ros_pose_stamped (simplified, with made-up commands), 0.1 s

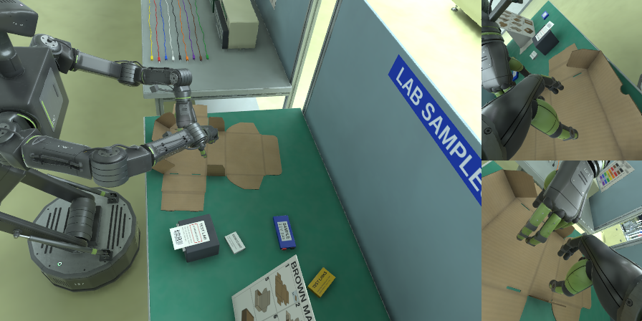R 604 -59 107, 21 2 -98, 20 98 7, 52, tips 15 14 125, 24 80 125, 6 81 125, -10 41 63, -22 39 57. L 515 25 93, -1 1 -100, -11 99 1, 86, tips 15 4 124, 24 -97 126, 6 -97 126, -10 -40 66, -22 -39 59. Base. Camera 531 -945 1117, 15 62 -77, 99 -12 10
right_pose: {position: {x: 0.6042, y: -0.0590, z: 0.1069}, orientation: {x: 0.105, y: 0.989, z: 0.022, w: 0.101}}
right_gripper: {position: 0.0519}
right_thumb: {thumb_x: 0.0150, thumb_y: 0.0138, thumb_z: 0.1247}
right_index: {index_x: 0.0238, index_y: 0.0805, index_z: 0.1252}
right_middle: {middle_x: 0.0062, middle_y: 0.0808, middle_z: 0.1255}
right_ring: {ring_x: -0.0099, ring_y: 0.0408, ring_z: 0.0629}
right_little: {little_x: -0.0216, little_y: 0.0394, little_z: 0.0566}
left_pose: {position: {x: 0.5154, y: 0.0253, z: 0.0930}, orientation: {x: 0.056, y: -0.998, z: -0.006, w: 0.003}}
left_gripper: {position: 0.0861}
left_thumb: {thumb_x: 0.0153, thumb_y: 0.0039, thumb_z: 0.1243}
left_index: {index_x: 0.0242, index_y: -0.0974, index_z: 0.1255}
left_middle: {middle_x: 0.0064, middle_y: -0.0971, middle_z: 0.1257}
left_ring: {ring_x: -0.0097, ring_y: -0.0401, ring_z: 0.0659}
left_little: {little_x: -0.0216, little_y: -0.0390, little_z: 0.0595}
base: {forward: 0.0000, left: 0.0000, turn_left: 0.000}

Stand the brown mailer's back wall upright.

right_pose: {position: {x: 0.6342, y: -0.0985, z: 0.1173}, orientation: {x: 0.089, y: 0.983, z: 0.034, w: 0.157}}
right_gripper: {position: 0.0492}
right_thumb: {thumb_x: 0.0150, thumb_y: 0.0178, thumb_z: 0.1240}
right_index: {index_x: 0.0241, index_y: 0.0794, index_z: 0.1255}
right_middle: {middle_x: 0.0062, middle_y: 0.0792, middle_z: 0.1255}
right_ring: {ring_x: -0.0099, ring_y: 0.0398, ring_z: 0.0657}
right_little: {little_x: -0.0215, little_y: 0.0394, little_z: 0.0586}
left_pose: {position: {x: 0.5166, y: 0.0248, z: 0.0901}, orientation: {x: 0.057, y: -0.998, z: -0.005, w: 0.000}}
left_gripper: {position: 0.0884}
left_thumb: {thumb_x: 0.0155, thumb_y: 0.0052, thumb_z: 0.1242}
left_index: {index_x: 0.0242, index_y: -0.0984, index_z: 0.1254}
left_middle: {middle_x: 0.0064, middle_y: -0.0983, middle_z: 0.1256}
left_little: {little_x: -0.0213, little_y: -0.0390, little_z: 0.0592}
base: {forward: 0.0002, left: 0.0001, turn_left: 0.000}
